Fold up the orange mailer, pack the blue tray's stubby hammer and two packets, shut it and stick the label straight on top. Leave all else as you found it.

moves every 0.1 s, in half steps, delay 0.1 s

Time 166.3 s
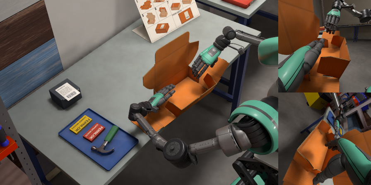C545 R561811589475595516430493429096t515488623i521606624m504606625r488606622l472605602e664792593 L516829548567573515475541413030t555396574i527357597m504346602r482355597l460379586e519793452

Ll497503503
hold
Ll497502502
hold
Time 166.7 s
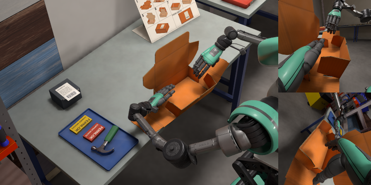C545 R562811590475595516431493428096t515488623i521606624m504606625r488606622l472605602e667792593 L516829548567573515475542413030t555396574i527357597m504346602r482355597l460378586e519793452

Ll497502502
Rt500501501i500498501m500498500r500499500l500499501 Ll497502502
R498504500t500504501i500495501m500495500r500495500l500497502 L502516498l497502502
R500508502t500506501 L502516500l497502502
R502512502500502500500t500507501i500494500m500495500r500496500l500497502 L502516500493502492500
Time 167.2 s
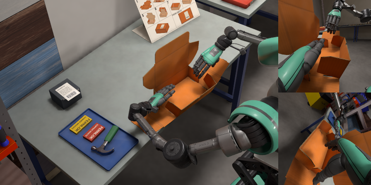C545 R562811590475595516431494428096t515489623i521603625m504604625r488605622l472604603e667792593 L516829548567573515475542413030t555396574i527357597m504346602r482355597l460377585e519793452

R502514502i500495500m500495500r500496500l500497502 L502516500
R500514502i500495500m500495500r500496500l500496502 L502516502l498502503
R500512502i500494500m500495500r500496500l500496502
R500512502i500494500m500495500r500496500l500495502 L502516500491502493500
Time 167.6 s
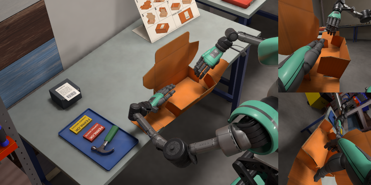C545 R562814590475595516430493429087t515495624i521596625m504598625r488599622l472599605e668793592 L516829548567573515474542413030t555396574i527357597m504346602r482355597l460376584e519793453

R500512502500502500500i500495500m500495500r500495500l500495502 L502518500l497504505
R500514502t500495499i500494500m500495500l500495502 L504518500l497505505
R500514502i500494500m500495500r500495500l500494501 L504518500491502491500l497506506
R502512502t500496500i500494500m500495500r500495500 L502520500l496504503
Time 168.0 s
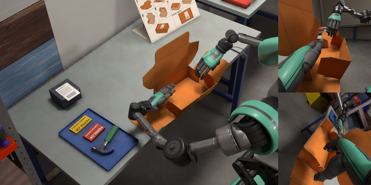C545 R563816590475595516429493429081t515495625i521589625m504592625r488594622l473591609e669793592 L516828549567573515473543414030t555396574i527357597m504346602r482355597l461376585e519793454

R502512504498502500500i500494500m500495500r500495500l500497500 L502520500
R500512502i500495500m500495500r500495500l499501499 L504522500l495501500
R500512502i500495500m500495500r500495500 L504522500491502491500
R500512502i500495500m500495500r500495500l499503498 Ll495501499
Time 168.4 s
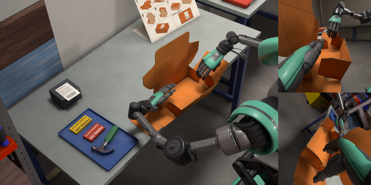C545 R564818590475595516429493430077t515492624i521582625m504586625r488588622l474583611e670794591 L516828549567573515472543414030t555396574i527357597m504346602r482355597l461379587e519793455

R500514502500502498500i500495500m500495500r500495500l499506498 L502522500l495501499
R500514502i500495500m500495500r500495500l499508498 L504522502489502491500l494501499
R500512502i500495500m500495500r500495500 Ll494501499
R500512504i500495500m500495500r500495500 Ll494502499
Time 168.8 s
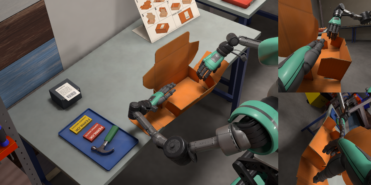C545 R564821590475596516428493431072t515491624i521576625m504580625r488582622l473585610e671794591 L516828550567572515472544415030t555396574i527357597m504346602r482355597l461378586e519793456

R500514504500502500500i500495500m500495500r500495500 L502520500489502491500l495502498
Ri500495500m500495500r500495500 Ll495501497
Ri500495500m500495500r500495500 Ll496503500
R498500500i500495500m500495500r500495500 Ll496498496
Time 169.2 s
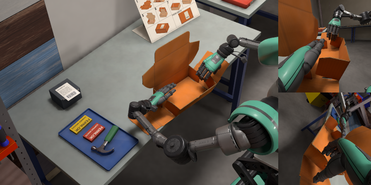C545 R565823590475596517428493431065t515492624i521570625m504574625r488575622l473591609e672795590 L516829550568572513471543415030t555396574i527357597m504346602r482355597l458377584e519794457

Ri500495500m500495500r500495500 L502512498493500492500l498501501
Ri500495500m500495500r500495500
Ri500495500m500495500r500495500 Ll499503504
Ri500495500m500495500r500495500 Ll499503504
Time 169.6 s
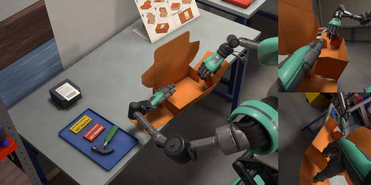C545 R565823590475595517428493431059t515492624i521564625m504567625r488569622l473591609e672795590 L516829550569571513471543414030t555396574i527357597m504346602r482355597l458376580e520794457

Ri500495500m500495500r500495500 Ll499503505
Ri500495500m500495500r500495500 Ll499503505
Ri500495500m500494500r500495500 Ll499503505
Ri500495500m500494500r500495500 Ll499503505
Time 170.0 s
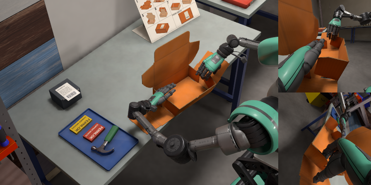C545 R565823590475596517428493431053t515491624i521558625m504561626r488563622l472591609e672795590 L516829550569571513471543414030t555396574i527357597m504346602r482355597l459376582e520794457

Ri500495500m500494500r500495500
Ri500495500m500494500r500495500 Ll499504505
Rt500501501i500498500m500497500r500494500 Ll499505506
Rt500513502i500494497m500497498r500494500
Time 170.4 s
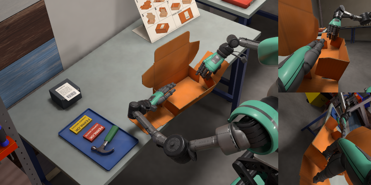C545 R565823590475596517428493431047t515491624i521552626m504554626r488557622l472590609e672795590 L516829551569572513471544415030t555396574i527357597m504346602r482355597l460375583e520794457

Rt500503500i500499499m500498499r500498500l500498500 Ll498505505
Rt500503500m500498500r500497500l500495500 Ll498505505
Rt500499499
Rt500502499l500495500 Ll498504504
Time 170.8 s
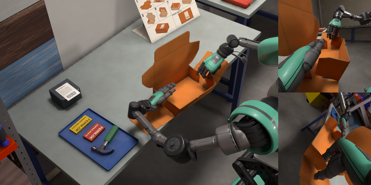C545 R565823590475596517428493431036t515497625i520545624m504551625r488553622l472588609e672795590 L516829551568572513471544415030t555396574i527357597m504346602r482355597l461378585e520794457

Rl500494500
Rt499503500l500494500
Rt499506500l500494500 Ll497503503
Rt500506500l500494500
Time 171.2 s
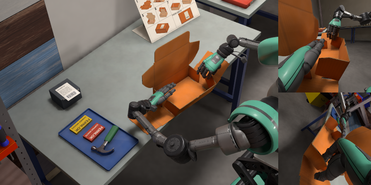C545 R565823590475596517428493431034t515500624i520546624m504550625r488551622l472580609e672795590 L516829551568572513471544415030t555396574i527357597m504346602r482355597l461378586e520794457

Rt500506500l500494500
Rt500508500l500494500 Ll497502503
Rt500512500l500495500
Rt500513500l500495500
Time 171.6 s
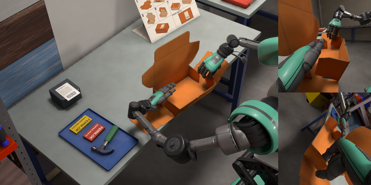C545 R565823590475596517428493431026t515507624i520546624m504550625r488551622l472573609e672795590 L516829551568572514471544415030t555396574i527357597m504346602r482355597l460377585e520794457

Rt500513500l500495500 Ll497505505
Rt500511500l500495500 Ll498506506
Rt500510500l500495500
Rt500509500l500495500 Ll497503503
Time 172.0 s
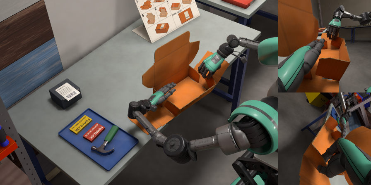C545 R565823590475596517428493431011t515522625i520546624m504550625r488551622l472567609e672795590 L516829551568572514471544415030t555396574i527357597m504346602r482355597l460378586e519794457

Rt500509500l501495500 Ll497502502
Rt500509498i500498499m500498499r500498500l501493500
Rt502522493i499488495m500494497r500496500l500489500 Ll497503502
Rt504534484i498480490m501491495l500488500
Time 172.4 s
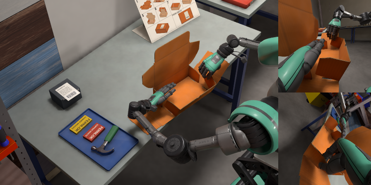C545 R565823590475595517428493431004t515530625i520547624m504550625r488550622l473561609e672795590 L516829551568572514471544415030t555396574i527357597m504346602r482355597l460377585e519794457

Rt505538481i497478488m501491495
Rt505538481i497476486m501492496 Ll497504504
hold
Rt504536482i496475485
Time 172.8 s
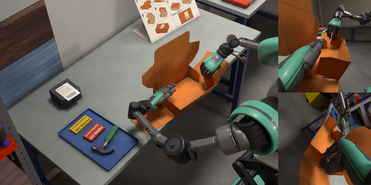C545 R565823590475595517427493432000t516534623i521547625m505545623r488547622l472549609e672795590 L516829550568572513471544415030t555396574i527357597m504346602r482355597l460378585e520794457

R496504504498498498500
R491506511491498493500
R485508515487500487500
R481510517485500485500
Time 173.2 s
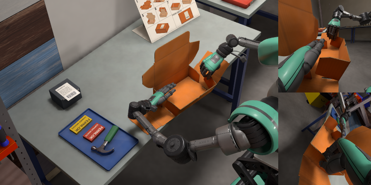C545 R564823591477596514428493431000t516534624i521548625m503544623r488547622l472549609e670795590 L516829550568572514471544415030t555396574i527357597m504346602r482355597l460378586e520794457

R481510517485500485500 Ll497503503
R483510517485500487500
R483510515485500487500
R483510515483500485500 Ll497503503
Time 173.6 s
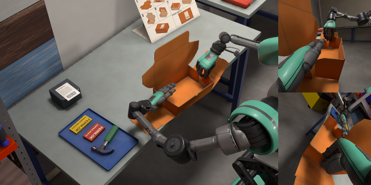C545 R561825594487599503427492432000t516534624i521547625m503544623r488547622l472549609e661795591 L516829550568572514471544415030t555396574i527357597m504346602r482355597l460378586e520794457

R483512515483500485500i496475485m502491495
R481518517483500485500m502490494r499503501
R485520515487500485500 Ll498502503
R491520509491500491500i496475485r498506503l497503501
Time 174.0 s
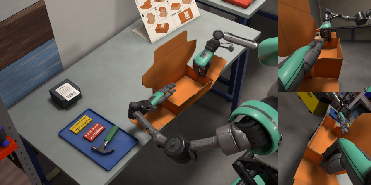C545 R558825597496600491426491433000t515534624i521546624m504545623r489543620l474547608e652794591 L516829550568572514471544415030t555396574i527357597m504346602r482355597l459378585e520794457

R496522504496500494500 Ll499502503
Ll498502502
Rt506538480i497479488m500492496r499504502l498502501 Ll499503503
R500522502500500500500 Ll499504504
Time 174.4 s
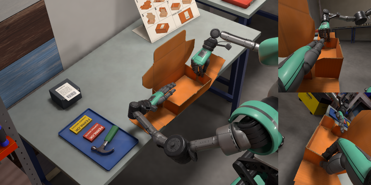C545 R557825597498599489426491433000t514534624i521546624m505545623r488543620l475547608e649793591 L516828550568572514471544415030t555396574i527357597m504346602r482355597l459376583e520794457

R500522500511500509500
R500520498519500519500 Ll498503504
R500518496524500524500 Ll498502502
R500518496524500526500m499490494
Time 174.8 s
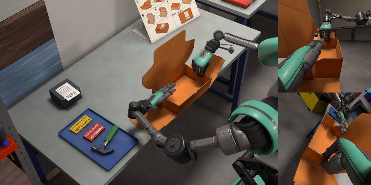C545 R557826597488599500427491432000t514535623i521546624m506547624r489543619l473548609e654795591 L516828550568572514471544415030t555396574i527357597m504346602r482355597l461377586e519793457

R502516496524500526500 Ll497501501
R502514498522500522500
Ll497502502
R500510500504500504500
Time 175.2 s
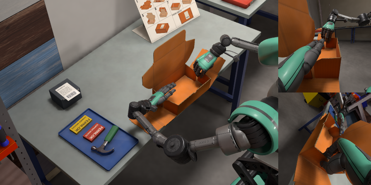C545 R557826597472595515428490431000t514535623i521546624m505547625r488545621l473548609e664798590 L516829550568572514471544415030t555396574i527357597m504346602r482355597l460375583e519794457

Rt507536481m501488492r500501501 Ll497504504
Ll497505505
R498512502 Ll496505504
R494516504 Ll496504503
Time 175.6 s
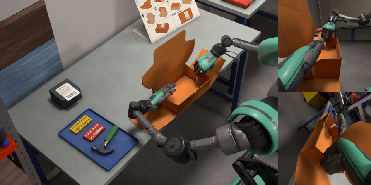C545 R557826597471595516428490431000t514535623i521546624m503547625r488545621l473548609e665798589 L516828550568572514471544415030t555396574i527357597m504346602r482355597l461377586e519793457

R492520507 Ll496503501
R493522509
R493522509m502487492r499504502 L502524500494500494500l497502500
L500532504500496504500l497501499
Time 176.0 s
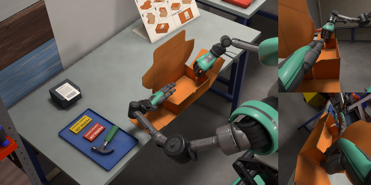C545 R556828598471594516428490431000t514535623i521546624m503547625r489542619l473548609e664798589 L516828550568572514471544415030t555396574i527357597m504346602r482355597l460378587e519793457

R496518502r498507503 L496538506507494512500l496500498
Re504498502 L496540506509494513500l496500497
L495540508509494513500l496499496
Rm501487491r499502501 L495540508509494513500l496499496
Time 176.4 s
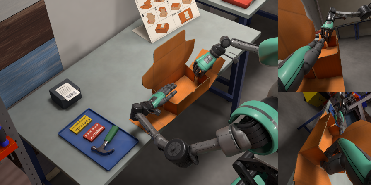C545 R556828598471594516428490431000t514535623i521546624m505547625r488546621l473548609e664798589 L515832552557578525468549419030t555396574i527357597m504346602r482355597l460377585e520795454

Rr500499500 L497538508507496512500l497499496
L496532504502498506500l497499496
L496528502500500500500l497499496
L498526502498500500500l497499496
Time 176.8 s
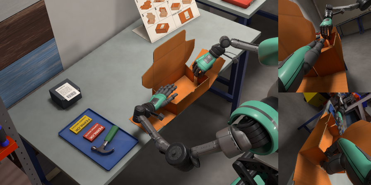C545 R555828598471594516428490431000t514535623i521546624m504547625r487546621l473548609e663798590 L514835554547582534464553423030t555396574i527357597m504346602r482355597l459374581e521797451

Rm502486490 L498526502498500500500l497499496
L498524502498500498500l498500497e500498506
L498524502498500498500l498500498e500498506
L498524500496500500500t502500500l499501499
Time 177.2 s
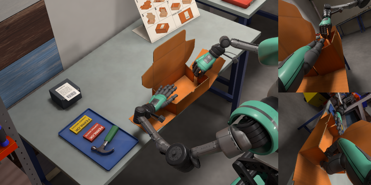C545 R555828598471595516428490431000t514535623i521546624m504547625r487546621l473548609e663797590 L513836555544582537462554425030t555396574i527357597m504346602r482355597l458372577e521798450

L498524500498502502500l499501499
L498526500498502502500t499500501l499501499
L500526502498500500500t498500502l499501499
L500526500l499501499
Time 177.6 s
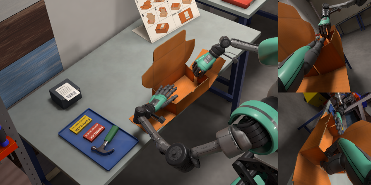C545 R555828598471594516428490431000t514535623i521546624m504547625r487546621l473548609e663797590 L513837555541583538459554426029t557395573i527357597m504346602r482355597l458372578e521797450

Rt506536482m502485490r500501500 L500526500l499500498
Lt499501503l500500498
Lt499502503l500500498
Rt505533485i497481490m502486491 Lt498501504l500500498
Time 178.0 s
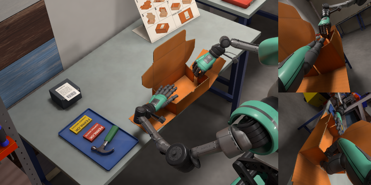C545 R555828598471594516428490431000t514535623i521546624m504547625r487546621l473548609e663797590 L513837555541583539459554426030t557396573i527357597m504346602r482355597l458373579e521797450

R498510502t502516495i499491496m501493496 Lt496500504l500500497
R498508502t500499500i499500500m500501500 Lt492499504
Ri500501500r500501500l500501500 Lt494500503
R498504504t500499499i500502500m499502499r500502500l500502500 Lt500502504l501503505
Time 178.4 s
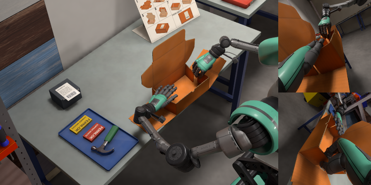C545 R555829598471594516428490431000t514533624i521547625m504548625r488546621l473548609e663797590 L513837555541583538460554426029t554395574i527357597m504346602r482355597l458373577e521797450

R500486504t500499499i500505501m500502499r500503500l500503500 Ll502504508
R500462502t500497500i500507502m500504500r500505500l499505500
R500442502t501492500i501516500m500513500r500514501l499515501 Lt500502504
R500436502498500500500t501488501i501525497m500516500r500517501l499518501 Lt501502503
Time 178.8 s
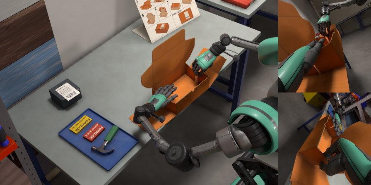C545 R556823598471594516428490431005t513531623i521550625m504552625r488550621l473552609e664796590 L513837555541583538460554426029t555396574i527357597m504346602r482355597l460376583e521797450

R509442511492502497500t501484501i500521499m500519500r500519501l500519501 L500526498500500500500l500502502
R518450525483506493500t501483501i499520500m500518501r500518500l500519500 Lt500502503l500502502
R527456538475512490500t501487501i499513502m500517501
R534458548469514488500t500494500r500512500l501511499 Lt501503503l500502502
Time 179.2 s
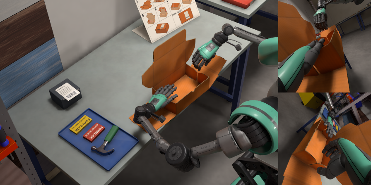C545 R559811601474596509426486434048t515513624i521577625m504574625r487573622l472577610e663792593 L513837555541583538460554426030t555396575i527357597m504346602r482355597l461378585e521797450

R542462551469514490500t500499500 Lt501503503l500502503
R546470555471516492500t500502500r500505500
R556488558476516500500l500501500 Lt500502502l499501502
R567508561482516507500 Lt502502501l499500501
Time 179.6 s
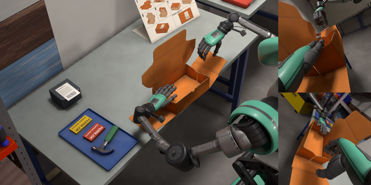C545 R569803611479597491418478447057t515510625i521582626m504582626r487582622l473584609e665788594 L512837555541583538460554426030t553397576i527357597m504346602r482355597l461378586e521797450

R575522563487516513500 Lt503502501
R579526564489518517500e577502484 L504528496l498501500
R577530563491518519500e573500481 Lt505501501
R572534559491516519500 Lt503501501l498502502
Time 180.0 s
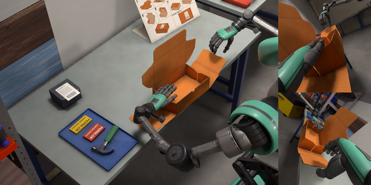C545 R585807624467593485416464460057t515511625i521582626m504582626r487583622l473585609e679789592 L512836555540583539459555427030t553397575i527357597m504346602r482355597l460376584e521797450

R555546546489516521500 Ll499503503
R534564530488516527500 Lt502501501l499501501
R517576519490518529500 Lt502501501l499502502
R507580512490518531500 Ll499501501
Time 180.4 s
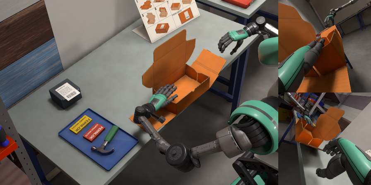C545 R595818632449584484420446473057t515511625i521582626m504582626r487583622l473585609e689793586 L513836555540583539459555427030t556397575i527357597m504346602r482355597l460377585e521797450

R494566498492512527500 Lt501501501l500502501
R477548484493506519500 Lt500501501l500501500
R462526471495500512500e487526485 Lt501501501l500502501
R453514463497496510500e487520489 Lt500501501l500501500
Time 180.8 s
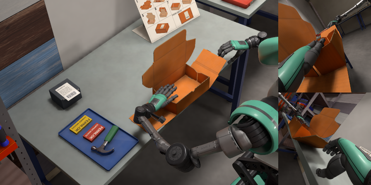C545 R593829631434573484429432483057t515511625i521582626m504582626r487583622l473585609e688804579 L513836555540583540459555427030t557396574i527357597m504346602r482355597l460377585e521797450

R462506471 Lt500501501l500502501
R481502487 Ll499502500
Lt500501502l499500498
Lt500501502l498500498
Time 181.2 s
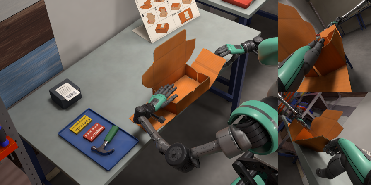C545 R587830626432571482432429482057t515511625i521582626m504582626r487583622l473585609e686807577 L512836555540583540459555427030t555396574i527357597m504346602r482355597l460376585e521797450

R498500500500498500500 Ll498499497
R490490499500488500500 Lt501501501l498500497
R478478496498476502500 Ll499499496
R471468492498468502500 Lt501501502l499499496
R469466490498464500500 Ll500499496
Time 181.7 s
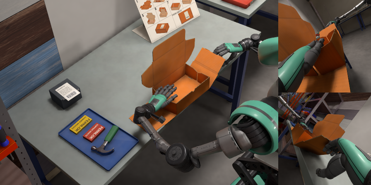C545 R585827624433570474435428475057t515511625i521582626m504582626r487583622l473585609e682806580 L513837555541583538460554426029t555395573i527357597m504346602r482355597l459376581e521797450

R467468488500466500500 Lt500502503l500500499
R463472485500468502500 Lt500502503l501501501
R459476481498470502500 Lt500502504l501501502
R454478477498472500500 Ll501501502
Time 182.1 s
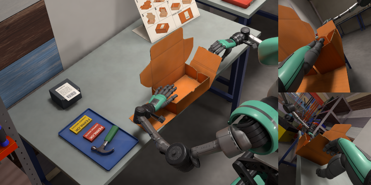C545 R578820621441569458444427460057t515511625i521582626m504582626r487583622l473585609e667802586 L513837555541583538460554426029t556395573i527357597m504346602r482355597l459375579e521797450

R454480473500480498500 L502522496498500498500t499502504l501501503
R456486469502488496500 L502522496496500496500t499502504
R459490465504496496500 L504518496494500494500t499502504l501501503
R459490463506500496500 L504516496491500493500t499502503
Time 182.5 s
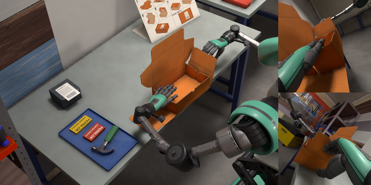C545 R569816614448570451449428453057t515511625i521582626m504582626r487583622l473585609e656799588 L513837555543583537461553425030t556397575i527357597m504346602r482355597l461375581e521797450

R470494474504500496500e504502498 L504516496491500493500l499502503
R485498489 Lt499501501l498502503
Lt500500501l498503504
Lt499500501l498503504
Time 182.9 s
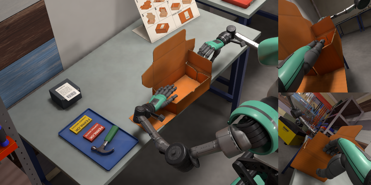C545 R565815610449572452447431451057t515511625i521582626m504582626r487583622l473585609e656800588 L513836554544583535462552424031t554397577i527357597m504346602r482355597l461375581e521797450

Lt499499500l497503504
Lt501500500l497503504
Rm501500500 Lt502500499l498504505
Rm501500499 Lt502501499l498505506
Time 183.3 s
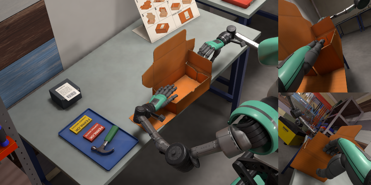C545 R565815610449572452447430451057t515511625i521582626m504582626r487583622l473585609e656800588 L514836554544583535462553424030t554397576i527357597m504346602r482355597l460375582e521797450

L502518498493502492500t503500498l499506507
L502516496489502489500t502500499
Rm500501500 L504514496485500485500t501500499
hold
